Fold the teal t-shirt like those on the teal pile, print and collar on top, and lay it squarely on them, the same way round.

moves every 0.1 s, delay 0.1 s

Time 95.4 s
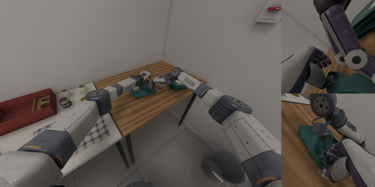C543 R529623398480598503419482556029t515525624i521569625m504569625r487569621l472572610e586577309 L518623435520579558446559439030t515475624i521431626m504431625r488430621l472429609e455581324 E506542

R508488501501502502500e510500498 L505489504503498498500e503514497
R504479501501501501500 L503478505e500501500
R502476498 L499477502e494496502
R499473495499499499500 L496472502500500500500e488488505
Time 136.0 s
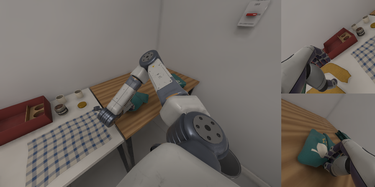C541 R478626359516591538535459584000t516544622i522559626m504557624r487552621l472554610e515548362 L375569247484597521559526424052t515486624i521420626m504420625r487420622l473417610e393562142 E448540

R500504500t500481502i499511500m500514501r500514500l499514500
R501503500t500488502i500504500m500506501r500509500l500508500
Rt500475502i499517500m500515501r501515500l500515500
R500501500t500485500i500511500r501511500l501513500
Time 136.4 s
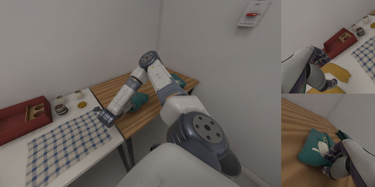C541 R478627359516591538535459584019t515531624i521565626m504565625r487563621l472565610e514549362 L375569247484597521559526424052t515486624i521420626m504420625r487420622l473417610e393562142 E448540

Rt500490500r500511500l501510500
Rl501505499
hold
hold
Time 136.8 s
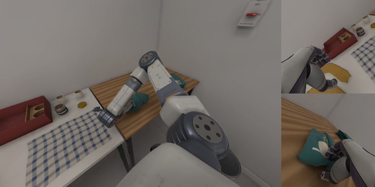C541 R478628359516591538535459584042t515518625i521575625m504575626r487576622l473577609e514549362 L375569247484597521559526424052t515486624i521420626m504420625r487420622l473417610e393562142 E448540

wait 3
R500495500499499500500
R500489500498497501500
R500483501496496502500
R500479502495495502500
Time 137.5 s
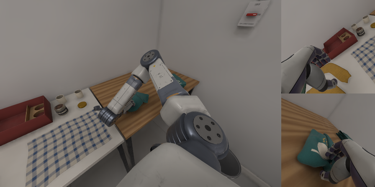C541 R478625359514592536534461586042t515518625i521575625m504575626r487576622l473577609e516548362 L375569247484597521559526424052t515486624i521420626m504420625r487420622l473417610e393562142 E448540

R499476503495493502500
R499475503495491502500e527481498
R499474504495490502500
R500473505494489501500
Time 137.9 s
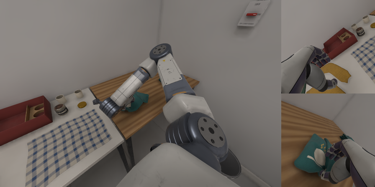C541 R477615360508595531525468591042t515518625i521575625m504575626r487576622l473577609e526541362 L375569247484597521559526424052t515486624i521420626m504420625r487420622l473417610e393562142 E448540

R501473508494487501500
R503473512494484501500
R505473514494482501500e558510492
R506474516495481500500e560522491
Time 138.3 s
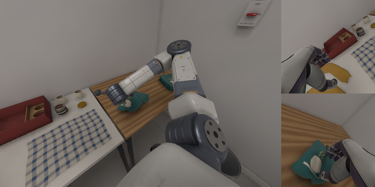C541 R478604363502597524508476597042t515518625i521575625m504575626r487576622l473577609e543537361 L375569247484597521559526424052t515486624i521420626m504420625r487420622l473417610e393562142 E448540

R508474518495481500500e559530488
R510475519495481500500
R511476519495482499500
R511477517495482499500
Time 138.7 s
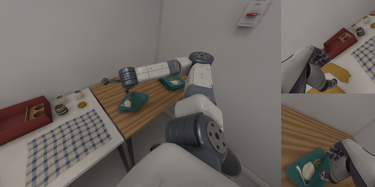C541 R480595370497599516482484597042t515519625i521575625m504575626r487576622l473577609e566547356 L375569247484597521559526424052t515486624i521420626m504420625r487420622l473417610e393562142 E448540

R511478517495483499500
R513480517495483498500
R514481518496484498500
R515482518496485498500
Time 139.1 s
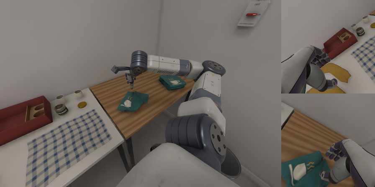C541 R485586377497600508460491591042t515519625i521575625m504575626r487576622l473577609e578555350 L375569247484597521559526424052t515486624i521420626m504420625r487420622l473417610e393562142 E448540

R515484517497487498500
R515486516497488498500
R514488514497489498500
R513490512497491499500
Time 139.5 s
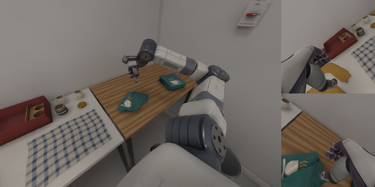C541 R491580383498600503444497583042t515519625i521575625m504575626r487576622l473577609e583560347 L375569247484597521559526424052t515486624i521420626m504420625r487420622l473417610e393562142 E448540

R510492510498493499500
R508494508499494499500
R505496505
hold
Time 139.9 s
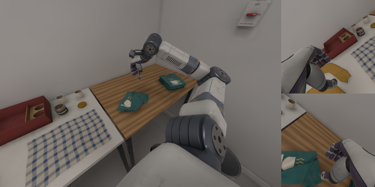C541 R495577387499600500436500577042t515519625i521575625m504575626r487576622l473577609e584561346 L375569247484597521559526424052t515486624i521420626m504420625r487420622l473417610e393562142 E448540

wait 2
R499501500
R498501500 B500500499
R497500500 B500500498
R496500500500499500500 B500500497
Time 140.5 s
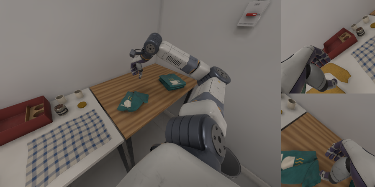C541 R495577387500600500436500577042t515519625i521575625m504575626r487576622l473577609e584561346 L375569247484597521559526424052t515486624i521420626m504420625r487420622l473417610e393562142 E448540

R496500500 B500500497
R495500499500499500500 B500500496
R493500499500499500500 B500500494
R492500499500498500500 B500500493
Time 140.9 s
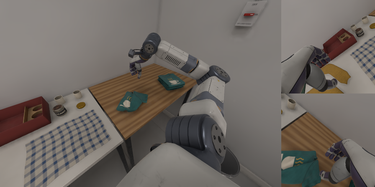C541 R493577387500600500435500576042t515519625i521575625m504575626r487576622l473577609e583560347 L375569247484597521559526424052t515486624i521420626m504420625r487420622l473417610e393562142 E448540

R491500500 B500500493
R490500499500498500500 B500500492
R489500498 B500500491
R488500498500498500500 B500500490
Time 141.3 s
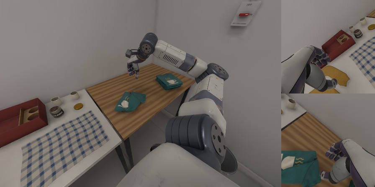C541 R489577386500600500433500574042t515519625i521575625m504575626r487576622l473577609e581558348 L375569247484597521559526424052t515486624i521420626m504420625r487420622l473417610e393562142 E448540

R487500498500498500500 B500500489
R486500498500497500500 B500500488
R485500498500497500500 B500500488
R484499497500497500500 B500500487
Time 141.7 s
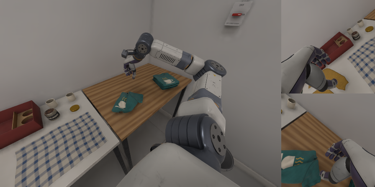C541 R484577386500600500430500572042t515519625i521575625m504575626r487576622l473577609e578555350 L375569247484597521559526424052t515486624i521420626m504420625r487420622l473417610e393562141 E448540

R483500497500497500500 B500500486
R482500497500497500500 B500500485
R481500497500497500500 B500500485
R480500495500496500500e488486505 B500500484
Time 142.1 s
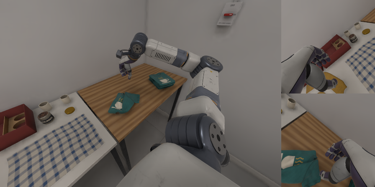C541 R477577384500600500427500569042t515519625i521575625m504575626r487576622l473577609e574551353 L375569247484597521559526424052t515486624i521420626m504420625r487420622l473417610e393562141 E448540

R479500495500496500500e489484504 B500500483
R479499495500496501500e488486504 B500500482
R479500495500497501500 B500500482
R478500493500496500500 B500500481
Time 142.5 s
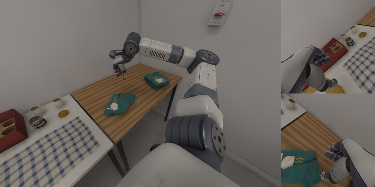C541 R469576382500600500424500565042t515519625i521575625m504575626r487576622l473577609e568545355 L375569247484597521559526424052t515486624i521420626m504420625r487420622l473417610e393562141 E448540

R476500493500496500500 B500500480
R476500493500496500500 B500500480
R476500493500496500500 B500500480
R476500491500495500500 B500500479
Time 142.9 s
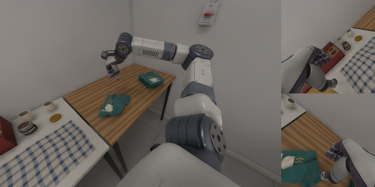C541 R460576380500600500421500561042t515519625i521575625m504575626r487576622l473577609e561540357 L375569247484597521559526424052t515486624i521420626m504420625r487420622l473417610e393562141 E448540

R475500491500495500500 B500500478
R474500490500495500500 B500500478
R474500490500495500500 B500500478
R474499489500495501500e478488502 B500500477
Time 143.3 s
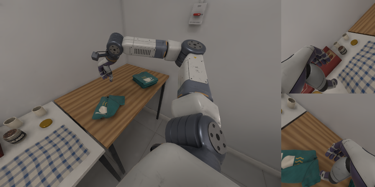C541 R450576376500600500416500555042t515519625i521575625m504575626r487576622l473577609e553536359 L375569247484597521559526424052t515486624i521420626m504420625r487420622l473417610e393562141 E448540

R474500488500495501500 B500500476
R473500488500495501500 B500500476
R473500487500495500500 B500500476
R473500486500495500500 B500500476
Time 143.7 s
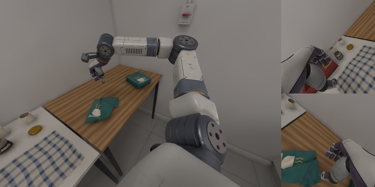C541 R439577371500600500413500549042t515519625i521575625m504575626r487576622l473577609e544533359 L375569247484597521559526424052t515486624i521420626m504420625r487420622l473417610e393562141 E448540

R473500486500495500500 B500500475
R473500485500494500500 B500500475
R473500485500494500500e475492498 B500500475
R474500484500495500500e475492497 B500500475
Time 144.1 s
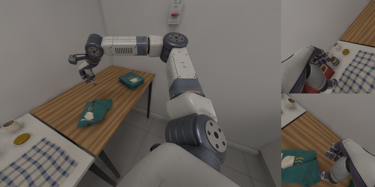C541 R428577365500600500409500542042t515519625i521575625m504575626r487576622l473577609e534530359 L375569247484597521559526424052t515486624i521420626m504420625r487420622l473417610e394562141 E448540

R473500483500495500500e475493496 B500500474
R474500483500494500500e475495496 B500500475
R474500482500494500500 B500500475
R474500482500495501500 B500500475
